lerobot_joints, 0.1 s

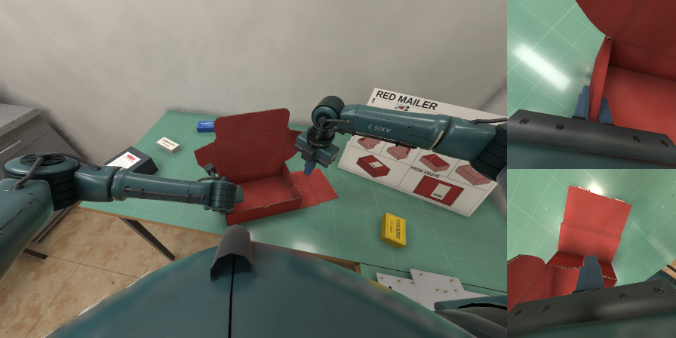R joints 78 45 -90 97 -99 83 -76, 475 -212 107, 0 0 -100, -79 -61 0, 0. L joints 71 22 -108 107 34 -81 109, 445 65 24, 51 9 -85, 18 -98 0, 9. Torso joints 427. Base. Head -5 49. Camera 106 -6 552, 66 -5 -75, -8 -100 0
{"right_j1.pos": 78.1, "right_j2.pos": 45.2, "right_j3.pos": -89.5, "right_j4.pos": 96.7, "right_j5.pos": -99.2, "right_j6.pos": 83.2, "right_j7.pos": -75.9, "right_grip.pos": 0, "left_j1.pos": 71.1, "left_j2.pos": 22.3, "left_j3.pos": -107.8, "left_j4.pos": 106.6, "left_j5.pos": 33.9, "left_j6.pos": -80.7, "left_j7.pos": 108.7, "left_grip.pos": 8, "t1.pos": 426.6, "forward.pos": 0.0, "left.pos": 0.0, "turn_left.pos": 0.0, "pan.pos": -4.7, "tilt.pos": 48.7}

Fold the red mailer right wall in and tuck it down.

{"right_j1.pos": 78.0, "right_j2.pos": 47.4, "right_j3.pos": -89.8, "right_j4.pos": 95.5, "right_j5.pos": -98.9, "right_j6.pos": 82.3, "right_j7.pos": -88.2, "right_grip.pos": 0, "left_j1.pos": 70.6, "left_j2.pos": 21.9, "left_j3.pos": -108.3, "left_j4.pos": 105.9, "left_j5.pos": 32.6, "left_j6.pos": -80.6, "left_j7.pos": 109.3, "left_grip.pos": 4, "t1.pos": 426.3, "forward.pos": -0.1, "left.pos": 0.0, "turn_left.pos": 0.0, "pan.pos": -4.6, "tilt.pos": 48.7}
